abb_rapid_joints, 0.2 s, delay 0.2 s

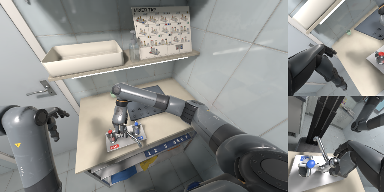R joints 56 27 -54 86 98 -96 -87, 475 6 136, 0 1 -100, -87 48 0, 45, tips 17 16 123, 26 77 125, 6 78 124, -13 40 67. L joints 11 8 2 138 7 -112 7, 468 267 272, 0 0 -100, -100 0 0, 96, tips 17 13 122, 29 -106 123, 6 -107 125, -18 -107 121. Torso joints 760. Base. Camera 131 -22 681, 71 -19 -68, -26 -96 0
T_ROB_R: MoveAbsJ [55.7,27.4,-53.6,86.5,98.0,-96.4,-86.8], vmax, fine, tool0;
T_ROB_R: g_MoveTo 44.6;
T_ROB_R: Set_thumb [16.8,16.2,123.5];
T_ROB_R: Set_index [26.3,77.1,124.5];
T_ROB_R: Set_middle [5.6,77.7,124.2];
T_ROB_R: Set_ring [-13.1,40.4,66.8];
T_ROB_L: MoveAbsJ [10.7,7.8,1.7,138.4,6.7,-111.7,7.2], vmax, fine, tool0;
T_ROB_L: g_MoveTo 96.0;
T_ROB_L: Set_thumb [16.9,12.7,122.0];
T_ROB_L: Set_index [29.1,-106.0,123.5];
T_ROB_L: Set_middle [5.6,-106.9,124.6];
T_ROB_L: Set_ring [-18.0,-107.0,121.0];
Set_torso [760.4];
Set_base [0.0,0.0,0.0];

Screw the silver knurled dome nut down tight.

T_ROB_R: MoveAbsJ [55.3,27.7,-53.4,86.9,97.8,-95.8,-85.7], vmax, fine, tool0;
T_ROB_R: g_MoveTo 31.0;
T_ROB_R: Set_thumb [16.8,23.5,123.5];
T_ROB_R: Set_index [25.9,69.4,124.5];
T_ROB_R: Set_middle [5.6,70.6,124.2];
T_ROB_R: Set_ring [-13.2,40.4,66.9];
T_ROB_L: MoveAbsJ [10.7,7.8,1.8,138.4,6.7,-111.7,7.2], vmax, fine, tool0;
Set_base [0.1,0.0,0.0];
